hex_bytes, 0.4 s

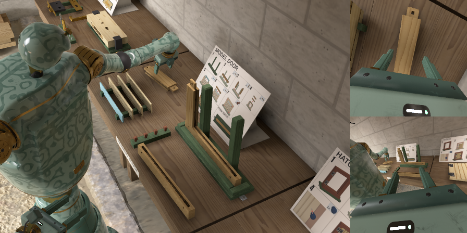R -261 903 695, 58 16 80, 81 1 -59, 54. L -58 1245 1825, -20 94 28, 81 -1 59, 78. Base. Camera 1323, 0 65 76, 100 0 0

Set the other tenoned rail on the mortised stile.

80080080080080080082089D7C37D281B7EA7EB4B6800800800
